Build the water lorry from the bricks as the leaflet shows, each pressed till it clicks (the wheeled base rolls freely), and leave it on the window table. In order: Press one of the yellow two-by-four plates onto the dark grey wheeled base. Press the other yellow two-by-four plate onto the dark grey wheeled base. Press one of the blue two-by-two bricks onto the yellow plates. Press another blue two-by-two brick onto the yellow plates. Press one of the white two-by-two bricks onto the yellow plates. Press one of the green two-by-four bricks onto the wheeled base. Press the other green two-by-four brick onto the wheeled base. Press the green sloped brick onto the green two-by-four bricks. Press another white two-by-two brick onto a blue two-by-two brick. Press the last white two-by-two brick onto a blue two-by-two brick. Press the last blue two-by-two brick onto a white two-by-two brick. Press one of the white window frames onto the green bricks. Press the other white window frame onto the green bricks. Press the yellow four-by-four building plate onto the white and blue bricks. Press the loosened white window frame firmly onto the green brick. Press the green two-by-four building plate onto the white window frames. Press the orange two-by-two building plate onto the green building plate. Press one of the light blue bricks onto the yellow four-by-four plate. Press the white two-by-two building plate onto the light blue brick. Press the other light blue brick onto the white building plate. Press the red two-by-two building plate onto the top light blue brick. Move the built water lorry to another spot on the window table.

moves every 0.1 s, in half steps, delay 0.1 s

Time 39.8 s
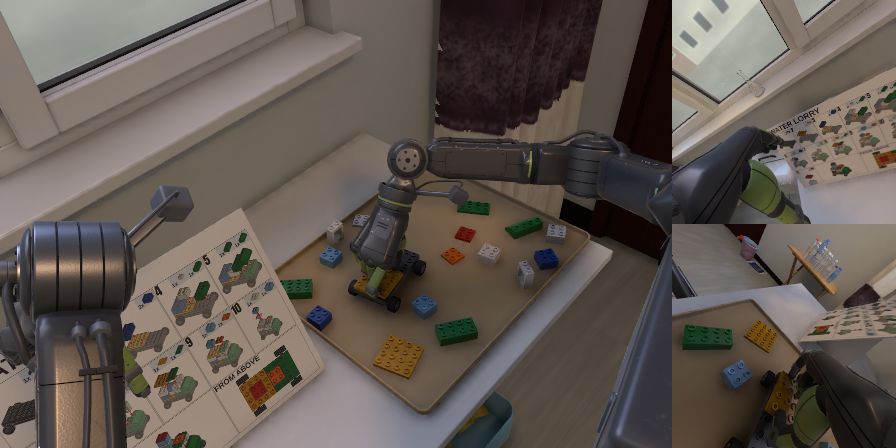C543 R506699427497600503446501416029t516519607i516580606m507545563r490543556l478542551e590653437 L431619335501600500584499446096t515512623i521394624m504394625r487393622l472396602e462610258

hold
R502514498502500498500
R499522494504500496500
R499534494506502495500
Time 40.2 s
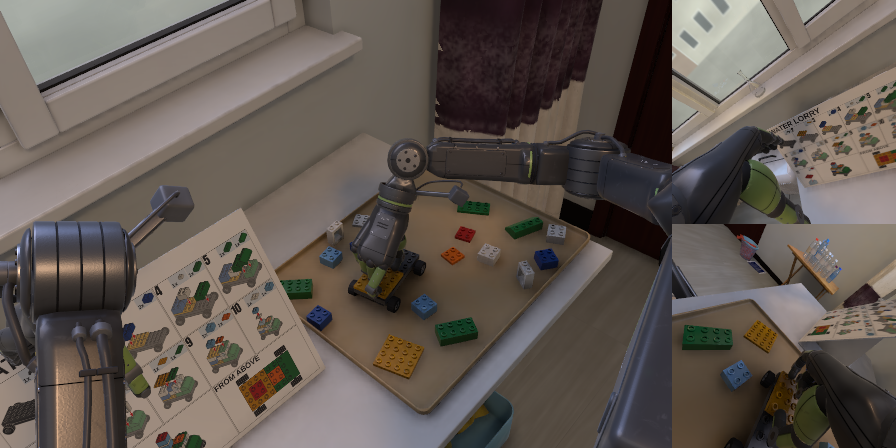C543 R505699426497600503446501416029t516519607i516580606m507545563r490543556l478542551e590653437 L431618335501600500584500446096t515512623i521394624m504394625r487393622l472396602e462610258

R502544500505502493500
R504544504
R507544505
R507544505500500496500
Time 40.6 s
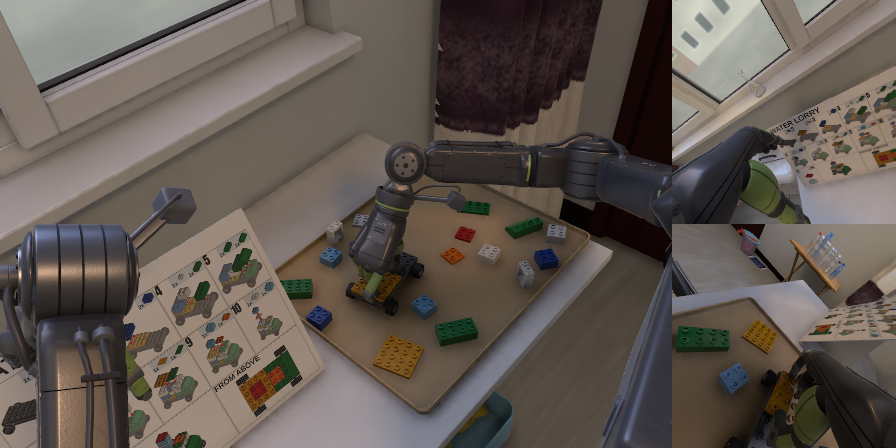C543 R504699425498600506446504416029t516518606i516580604m507545563r490543556l478542551e588654436 L432618334501600501584500446096t515512623i521394624m504394625r487393622l472396602e462610258

hold
R507544505501500494500
R507544505503500492500
R507544507498502496500
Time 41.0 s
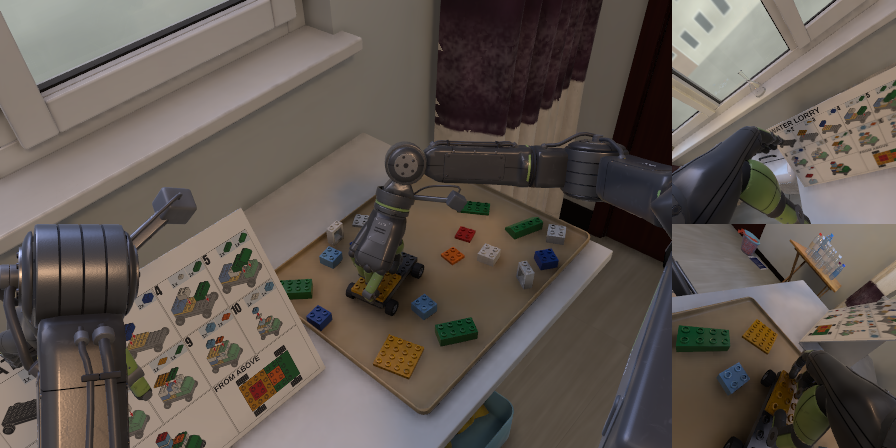C543 R504699425498600506446504416029t516518606i516580604m507545563r490543556l478542551e588654436 L431618334501600501584500446096t515512623i521394624m504394625r487393622l472396602e462610258

R509540507490500501500
R509524507
R507508505
R504506502
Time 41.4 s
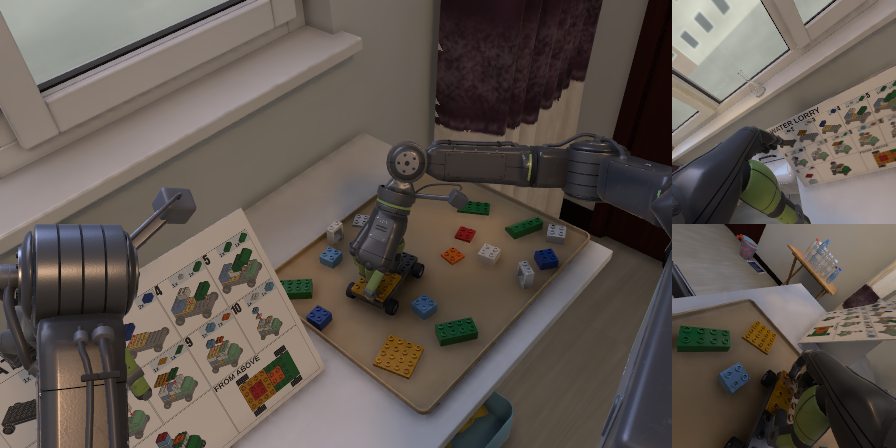C543 R505699426497600503446501416028t516519606i516580605m507545563r490543556l478542551e589654436 L431618334501600501584500446096t515512623i521394624m504394625r487393622l472396602e462610258

R504506500
hold
hold
hold
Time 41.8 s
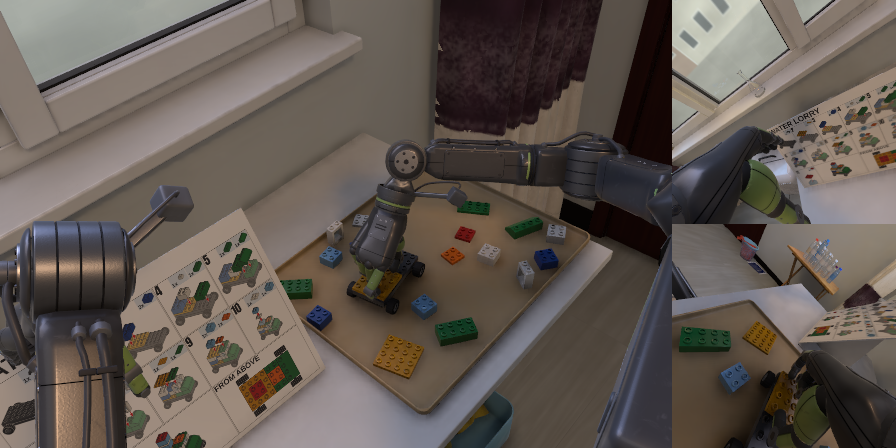C543 R505699426498600503446501416028t516519607i516580606m507545563r490543556l478542551e589654437 L431619335501600500584499446096t515512623i521394624m504394625r487393622l472396602e462610258

hold
R504504502t501513497i502484497
R504502502t501509499i502487499m500500502r500499502l500499501
Rt500501502i500495503m500499507r500497504l501499502
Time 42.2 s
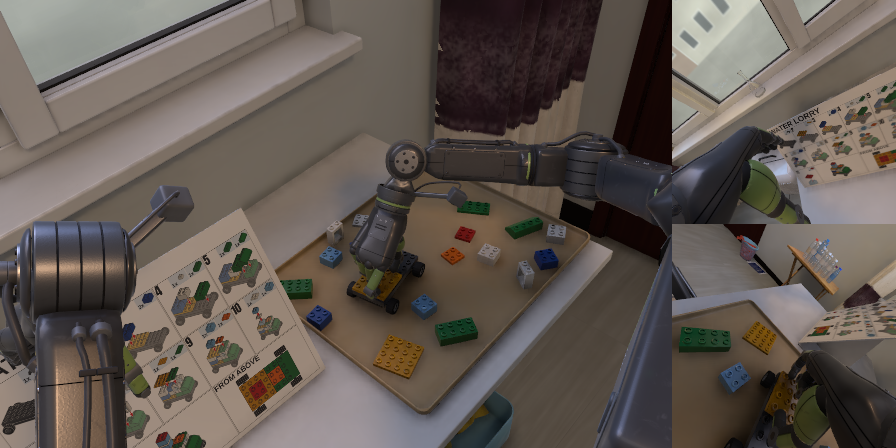C543 R505699426498600503446501416028t516519607i516579606m507545563r490543556l478542551e589654437 L431618335501600500584499446096t515512623i521394624m504394625r487393622l472396602e462610258

R502502500t499496503i499501504m500499507r500498508l501498507
R502496500t499496503i499503504m500500506r500499507l500498505
R502490500t499495502i499505503m500500506r500500505l500499503
R502484500i499506503l500500502
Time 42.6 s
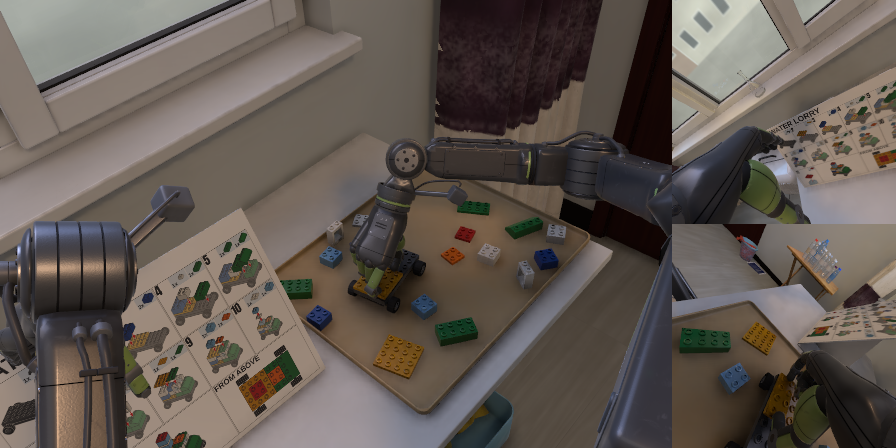C543 R505698426498600502446501416029t515516609i516577609m507544570r490540563l479540556e589653437 L431618335501600500584500446096t515512623i521394624m504394625r487393622l472396602e462610257

R502482500t500495501i500502501r500500502
Ri500499500
R502494500l500500501
Rt500499500i500499499
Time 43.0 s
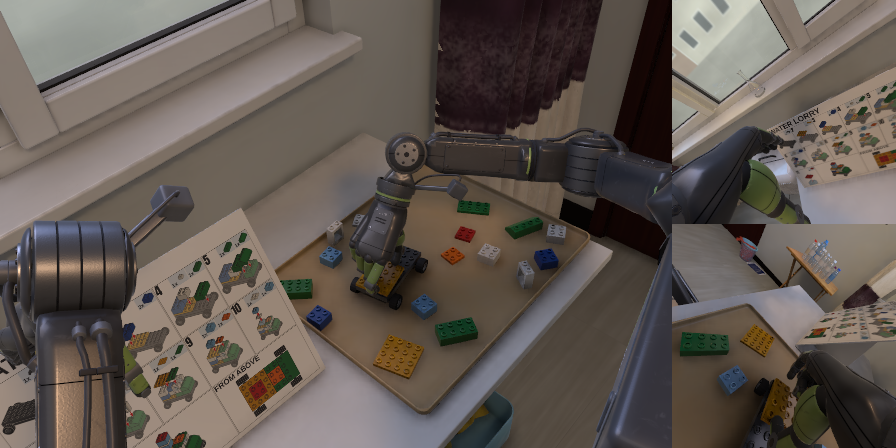C543 R505696426498600502446501416036t515511610i515582612m507544574r490540566l478540558e590652437 L431619335501600500584499446096t515512623i521394624m504394625r487393622l472396602e462610257

hold
Rt500500501l501499501
Rt500501500i501495496
R502500498
